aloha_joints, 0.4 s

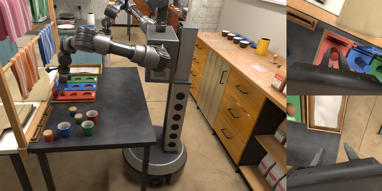R joints 129 40 -114 129 -72 18 -33, 441 -262 167, 10 1 -99, 49 -87 4, 61. L joints 111 17 -125 84 -62 10 -5, 637 205 61, 20 6 -98, 30 -95 0, 25. Torso joints 625. Base. Camera 171 1295 722, -3 -85 -52, -100 0 5
[1.929, 0.291, -2.187, 1.471, -1.076, 0.178, -0.096, 0.23, 2.249, 0.696, -1.992, 2.247, -1.259, 0.318, -0.574, 0.55, 0.625, 0.000, 0.000, 0.000]

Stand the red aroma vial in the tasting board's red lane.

[1.921, 0.291, -2.187, 1.468, -1.072, 0.172, -0.097, 0.20, 2.249, 0.696, -1.993, 2.246, -1.259, 0.318, -0.575, 0.55, 0.625, 0.000, 0.000, 0.000]
